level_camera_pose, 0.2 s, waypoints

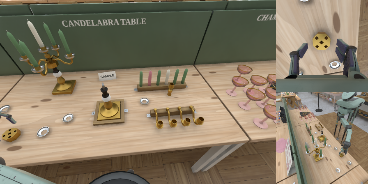R -650 558 305, 0 100 0, -19 0 -98, 86. Base. Camera 1353, 0 70 71, 100 0 0
R338640326500600500481500402086 B500500500

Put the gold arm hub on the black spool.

hold
